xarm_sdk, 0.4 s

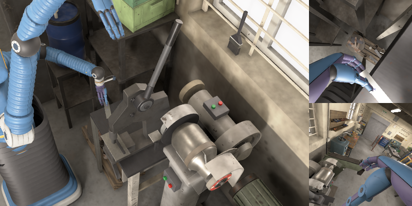R 468 -451 1949, 28 -6 -96, -20 -98 0, 116, tips 15 -27 139, 23 111 142, 6 111 142, -11 111 137. L 604 -3 831, -17 -78 -60, -13 -59 80, 52, tips 15 -8 144, 23 -75 142, 6 -74 142, -10 -76 137. Camera 23 -1347 2801, 36 48 -80, 85 -52 6
right.set_servo_cartesian([467.8, -450.7, 1948.8, 179.9, -16.6, -11.2])
right.set_gripper_position(850)
right.move_thumb(15.0, -27.0, 138.7)
right.move_index(23.0, 110.7, 142.2)
right.move_middle(6.1, 110.9, 142.1)
right.move_ring(-10.6, 111.5, 137.5)
left.set_servo_cartesian([604.0, -3.0, 831.3, 127.1, 0.0, -12.1])
left.set_gripper_position(380)
left.move_thumb(15.0, -7.6, 144.1)
left.move_index(23.0, -74.8, 142.3)
left.move_middle(5.9, -74.4, 142.1)
left.move_ring(-10.5, -75.6, 137.5)

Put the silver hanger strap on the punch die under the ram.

right.set_servo_cartesian([467.7, -450.5, 1948.9, 179.9, -16.6, -11.3])
left.set_servo_cartesian([604.9, 0.0, 832.3, 121.1, 0.0, -11.7])
left.set_gripper_position(277)
left.move_thumb(15.1, -14.8, 144.2)
left.move_index(23.0, -66.3, 142.3)
left.move_middle(5.9, -66.0, 142.1)
left.move_ring(-10.4, -67.3, 137.5)
